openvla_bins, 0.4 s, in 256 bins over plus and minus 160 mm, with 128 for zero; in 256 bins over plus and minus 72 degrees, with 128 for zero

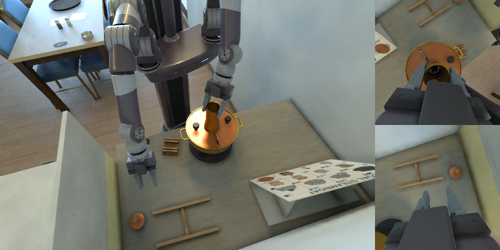R -148 220 698, 14 89 43, -98 19 -6, 44. L 100 -55 748, -21 82 53, -84 -42 33, 57. Base. Camera 877, -5 -56 -83

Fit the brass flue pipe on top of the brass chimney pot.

126 131 128 128 128 128 118 128 126 126 128 128 128 212 128 128 128
